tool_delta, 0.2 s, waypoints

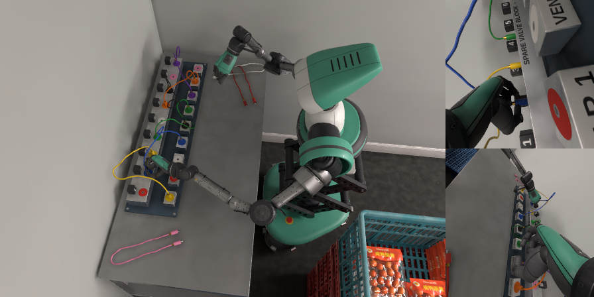R -22 1219 1107, -22 97 13, -49 0 -87, 12, tips 17 28 107, 17 66 108, 6 44 74, -10 40 66, -21 39 59. L -359 1335 697, -86 44 -26, 38 20 -90, 0, tips 12 -37 105, 18 -58 108, 6 -45 63, -10 -43 56, -22 -42 51. Base. Camera 1412, -2 86 52, 100 2 0

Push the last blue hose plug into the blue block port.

R500500500500500500499i500500500m500499500r500500499l500500500 L500501500500500500500t507490495i502511493m500501505r500501504l501501503 B500500500
